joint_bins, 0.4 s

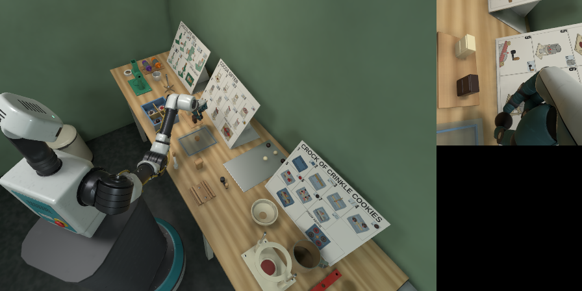R joints 48 -8 76 -11 -80 -18, 671 -188 105, 7 -24 -97, 97 26 1, 10, tips 15 29 125, 16 63 126, 7 45 67, -10 41 59, -22 41 54. Torso joints 295. Base. Camera -174 -591 1072, 57 20 -80, 34 -94 0

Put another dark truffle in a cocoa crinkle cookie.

128 128 127 128 128 128 0 128 128 128 128 128 128 128 128 128 128 128 128 128 128 128 128 118 105 172
